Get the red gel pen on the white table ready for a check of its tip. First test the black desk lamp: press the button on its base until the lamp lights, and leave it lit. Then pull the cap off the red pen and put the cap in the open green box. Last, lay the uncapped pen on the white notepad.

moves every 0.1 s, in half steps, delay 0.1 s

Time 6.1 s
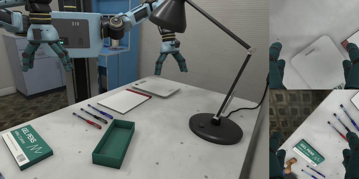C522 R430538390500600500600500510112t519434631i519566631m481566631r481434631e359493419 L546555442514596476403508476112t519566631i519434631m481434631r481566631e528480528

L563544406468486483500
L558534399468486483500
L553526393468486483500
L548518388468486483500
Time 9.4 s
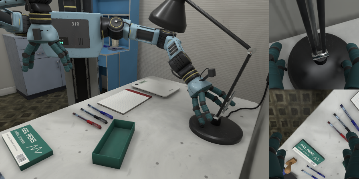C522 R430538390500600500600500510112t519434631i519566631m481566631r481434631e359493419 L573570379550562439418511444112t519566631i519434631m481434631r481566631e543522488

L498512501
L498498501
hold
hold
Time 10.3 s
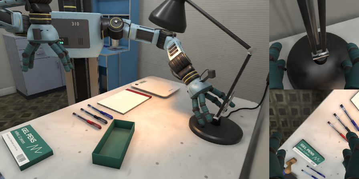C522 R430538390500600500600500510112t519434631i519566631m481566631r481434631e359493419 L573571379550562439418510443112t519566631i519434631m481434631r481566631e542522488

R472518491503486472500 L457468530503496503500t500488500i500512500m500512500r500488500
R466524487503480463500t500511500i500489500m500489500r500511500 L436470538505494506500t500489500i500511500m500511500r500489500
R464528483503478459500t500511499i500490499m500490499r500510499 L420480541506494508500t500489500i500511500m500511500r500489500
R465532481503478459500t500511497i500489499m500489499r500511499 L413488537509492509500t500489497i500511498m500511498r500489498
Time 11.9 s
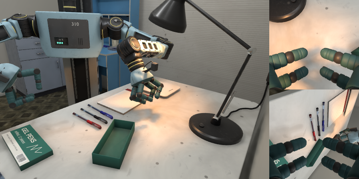C522 R428557376573562529546424546022t519482609i519520609m481519608r481480609e339526420 L516569389541583463429503429017t519517609i519483609m481483609r481517609e537532475

R539512489502482462500t500505497i500492496m500491496r500508496 L403510484510490513500t500500501e455518428
R533508492502484466500t500497502i500503503m500503503r500497503 L404510482508490514500t500501501i500499501m500499501r500501501e456500428
R527506497502486475500t500497502 L406510481508490514500e457488429
R520504500501490482500 L407510478508490514500e456484432
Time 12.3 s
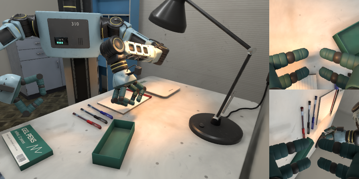C522 R434559374581545538524416548012t519486606i519513606m481513606r481487606e352531419 L502571387536588469433502426016t519516609i519484608m481484608r481516608e529536462

R512500501 L408510476508492512500e450486433
L410512475508492512500e447486436
R501498502499500498500 L409512473507494510500e441494441
R499498503 L413514471506494508500
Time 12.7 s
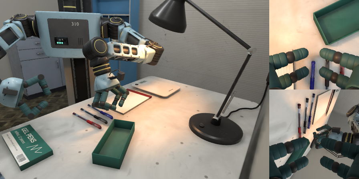C522 R437559373582538542515414549019t519482609i519518609m481518609r481482609e358531419 L484574382531592477438501422016t519516609i519484609m481484609r481516609e521534450

L420516473503496507500
L432516476
L448516482
L464516488
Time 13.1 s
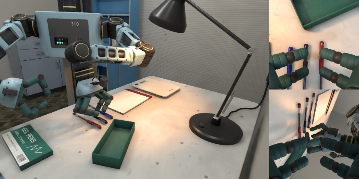C522 R437559373582538542515414549019t519482609i519518609m481518609r481482609e359531419 L470577377528594480440501420016t519516609i519484609m481484609r481516609e510534442

L480512494
hold
hold
hold
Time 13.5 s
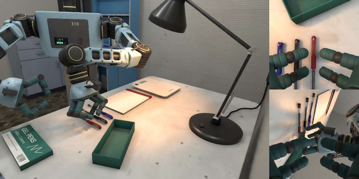C522 R437559373582538542515414549019t519482609i519518609m481518609r481482609e359531419 L467579375528594480440501420016t519516609i519484609m481484609r481516609e506535440

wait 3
R499498507
L501500502
hold
hold
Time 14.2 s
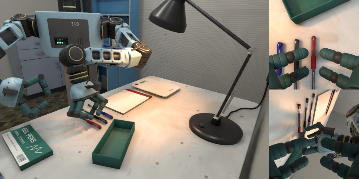C522 R436559373582538542515414549019t519482609i519518609m481518609r481482609e358531419 L467579375528594479440500420016t519516609i519484609m481484609r481516609e506535440

hold
L499508503
L498520505
L498528505
L500528504
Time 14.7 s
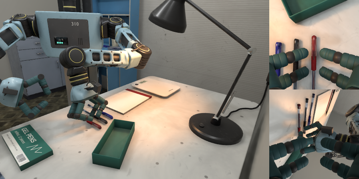C522 R436559374582538542515414549019t519482609i519518609m481518609r481482609e358531419 L467581376528594480440501420016t519516609i519484609m481484609r481516609e506536440

L499522503
L501514502
hold
L499504503
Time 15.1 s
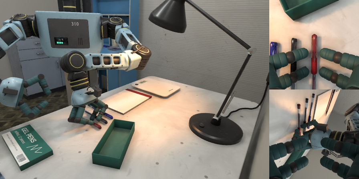C522 R436559374582538542515414549019t519482609i519518609m481518609r481482609e358531419 L467585376528594479440500420016t519516609i519484609m481484609r481516608e506537441

R499498503
Lr500500501
Lm500500501
hold
Lt500495500i500505500m500504501r500496501
hold
Lt500495500i500505500m500504501r500496501
Lt500495500i500505500m500504501r500496501
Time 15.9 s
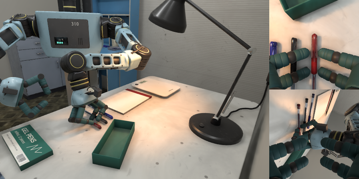C522 R436559374582538542515414549019t519482609i519518609m481518609r481482609e358531419 L467585376527594480440500420010t519512609i519487609m481487608r481513608e506538441

Lt500495500i500505500m500504501r500496501
Lt500495500i500505500m500499501r500501501
L500502500t500496500i500505500
Lt500500499i500501499m500501499r500499499
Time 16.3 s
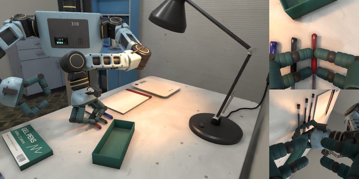C522 R436559374582538542515414549019t519482609i519518609m481518609r481482609e358531419 L467585376527594480440500420000t519507609i519492609m481490609r481510609e506537441

Lt500500498i500501498m500503499r500497499
hold
Lt500499499r500498500
hold
L501502502
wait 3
L501500502
L501498502
L501496502
L501494502
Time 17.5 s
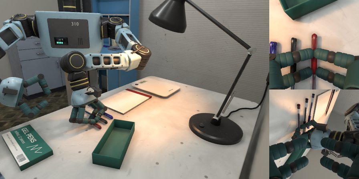C522 R436559374582538542515414549019t519482609i519518609m481518609r481482609e358531419 L467585376528594480440500420000t519506608i519493608m481490608r481510608e506537441

hold
L499494503m500502499
L499492503
L498492501
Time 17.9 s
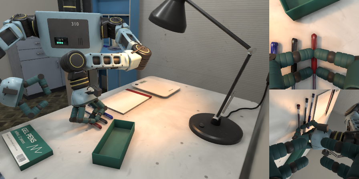C522 R436559374582538542515414549019t519482609i519518609m481518609r481482609e358531419 L467584376528594480440500420000t519506608i519493608m481490608r481510609e506537441

L500492500
L501490502
L501482502r500499500
L499474503
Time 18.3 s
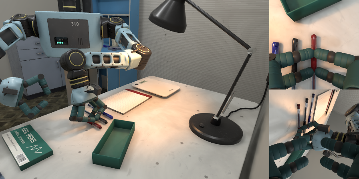C522 R436559374582538542515414549019t519482609i519518609m481518609r481482609e358531419 L467583376528594480440501420000t519506608i519493608m481492608r481509608e506537441

L497464499495502502500
L494458496488506503500t500499500
L490454492481512506500
L487456486473516508500i500502500m500501500
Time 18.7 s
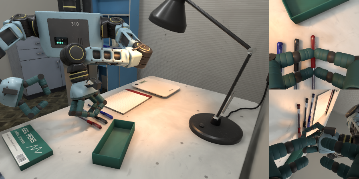C522 R436559374582538542515414549019t519482609i519518609m481518609r481482609e358531419 L466578375527593476438498421000t519506608i519493608m481492608r481508608e507535441

L486460482467520510500i500502499
L486462482466520511500r500499499
L484466483466520511500t500499499i500502499
L484468483466520511500
